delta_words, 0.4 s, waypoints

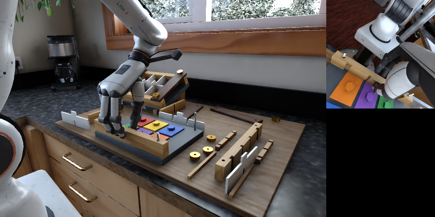R -114 255 572, -2 100 -4, -64 -5 -77, 28, tips 21 42 176, 34 91 178, 9 90 177, -14 58 87, -31 57 77. Base. Camera 334, -1 33 94, 100 3 0

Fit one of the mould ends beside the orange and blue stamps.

R left 6 up 29 away 12 ccw 5 close 7t500502500i500498500m500499501r499499507l500499507 B500500500
